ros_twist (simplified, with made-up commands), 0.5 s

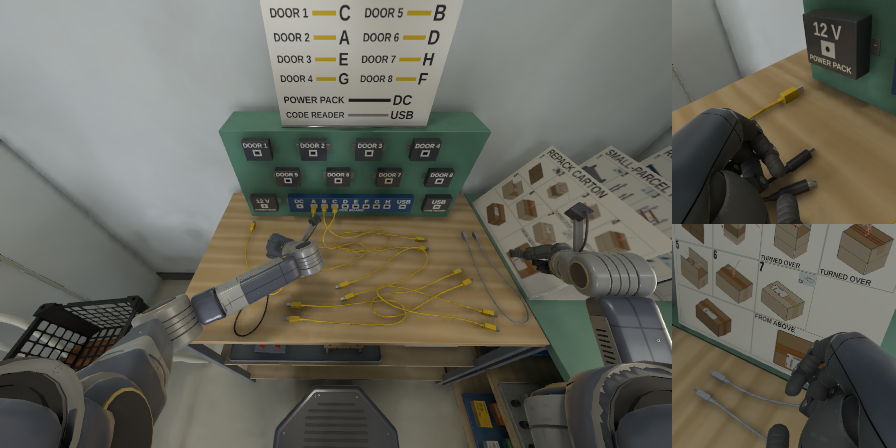R 449 -469 172, 59 27 -76, 24 -96 -16, 14, tips 17 26 106, 17 68 107, 7 44 74, -10 41 66, -22 39 59. L 565 169 32, 48 0 -88, -32 -93 -18, 7, tips 18 -31 106, 18 -62 107, 6 -43 73, -10 -40 66, -21 -39 59. Base. Head 0 48. Camera 112 -1 646, 67 1 -74, 1 -100 0

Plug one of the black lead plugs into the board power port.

right_twist: {linear: {x: 0.000, y: 0.001, z: 0.000}, angular: {x: 0.00, y: 0.00, z: 0.00}}
right_gripper: {position: 0.015}
right_thumb: {thumb_x: 0.000, thumb_y: 0.000, thumb_z: 0.000}
right_index: {index_x: 0.000, index_y: 0.000, index_z: 0.000}
right_middle: {middle_x: 0.000, middle_y: 0.000, middle_z: 0.000}
right_ring: {ring_x: 0.000, ring_y: 0.000, ring_z: 0.000}
right_little: {little_x: 0.000, little_y: 0.000, little_z: 0.000}
left_twist: {linear: {x: 0.007, y: 0.026, z: -0.061}, angular: {x: -0.04, y: 0.07, z: 0.02}}
left_gripper: {position: 0.004}
left_thumb: {thumb_x: 0.000, thumb_y: -0.001, thumb_z: 0.004}
left_index: {index_x: 0.001, index_y: 0.002, index_z: 0.006}
left_middle: {middle_x: 0.000, middle_y: 0.000, middle_z: 0.006}
left_ring: {ring_x: 0.000, ring_y: 0.000, ring_z: 0.005}
left_little: {little_x: 0.000, little_y: 0.000, little_z: 0.004}
cmd_vel: {linear: {x: 0.000, y: 0.000}, angular: {z: 0.000}}
head: {pan: 0.00, tilt: 0.00}
